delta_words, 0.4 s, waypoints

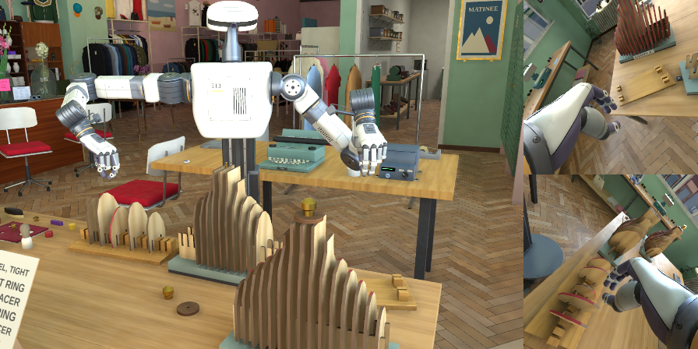R -510 382 1466, -1 100 0, 95 1 -31, 11, tips 15 34 124, 24 60 125, 6 60 125, -10 40 67, -22 39 60. L 302 345 1335, 0 100 0, -11 0 99, 23, tips 15 -28 124, 23 -66 126, 6 -66 125, -10 -40 66, -22 -39 60. Base. Camera 637, 0 26 97, 100 1 0

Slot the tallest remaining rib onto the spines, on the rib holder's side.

R left 21 down 25 away 15 tipaway 0t500500500m499500500r500500500l501499500 L right 0 cw 1 open 1t500501500i499500500m500500500r500500501l500500500
